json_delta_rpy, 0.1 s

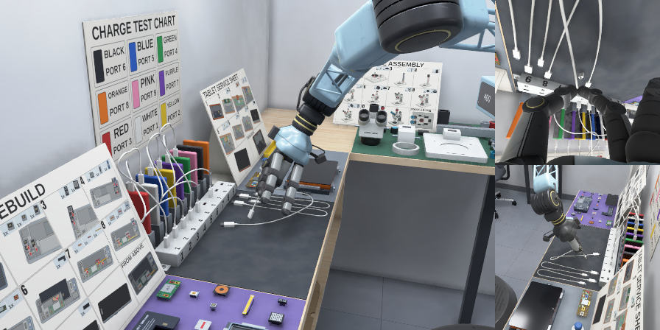R 682 -59 85, 51 12 -85, -23 97 0, 0, tips 0 -12 175, 30 123 159, 0 10 178, -30 125 157. Base. Camera 640 1054 574, 7 -93 -36, -100 -8 1

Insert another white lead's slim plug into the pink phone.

{"arm": {"position": {"x": -1.6, "y": -1.0, "z": -1.4}, "rotation": {"roll": 0.0, "pitch": 0.2, "yaw": -2.6}}}
